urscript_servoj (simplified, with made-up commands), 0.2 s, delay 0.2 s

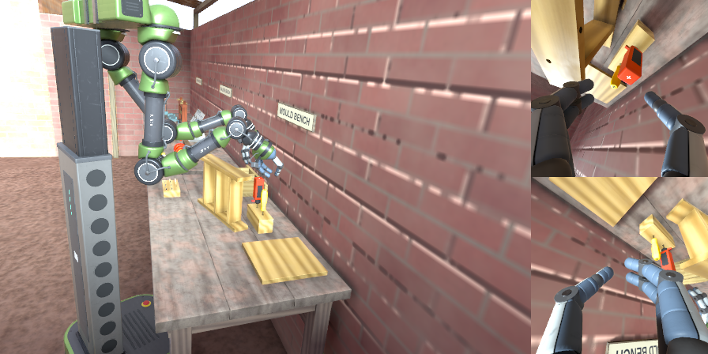R joints 40 -12 138 0 -69 -140, 429 -437 352, 56 7 -83, -34 93 -15, 16, tips 0 -17 145, 12 16 147, -12 16 147. L joints -33 29 85 -4 -76 -133, 584 -157 306, -11 -40 -91, 98 8 -16, 71, tips 0 45 146, 12 -43 146, -12 -44 147. Torso joints 749. Base. Camera -457 -1317 745, 66 68 -31, 73 -67 8
right: servoj([0.6925, -0.2073, 2.4098, -0.0077, -1.1999, -2.4372])
right: rq_move(223)
right: set_thumb([0.000, -0.017, 0.145])
right: set_index([0.012, 0.016, 0.147])
right: set_middle([-0.012, 0.016, 0.147])
left: servoj([-0.5679, 0.4992, 1.4790, -0.0772, -1.3308, -2.3273])
left: rq_move(111)
left: set_thumb([0.000, 0.045, 0.146])
left: set_index([0.012, -0.043, 0.146])
left: set_middle([-0.012, -0.044, 0.147])
set_torso([0.749])
set_base([0.000, 0.000, 0.0000])

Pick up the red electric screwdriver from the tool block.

right: rq_move(222)
right: set_thumb([0.000, -0.017, 0.146])
left: servoj([-0.6418, 0.5635, 1.3522, -0.1523, -1.2566, -2.5879])
left: set_index([0.012, -0.044, 0.146])
left: set_middle([-0.012, -0.044, 0.146])
